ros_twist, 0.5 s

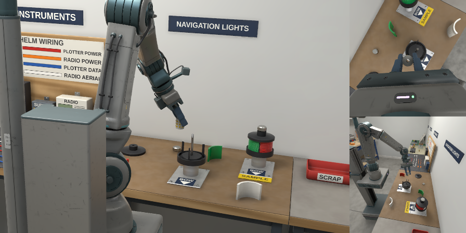R 487 -114 183, 25 -43 -86, -87 -50 -1, 26. Camera -878 -347 601, 94 18 -28, 20 -98 4

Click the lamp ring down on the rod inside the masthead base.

twist: {linear: {x: -0.018, y: -0.069, z: -0.010}, angular: {x: 0.00, y: 0.00, z: 0.00}}
gripper: {position: 0.001}
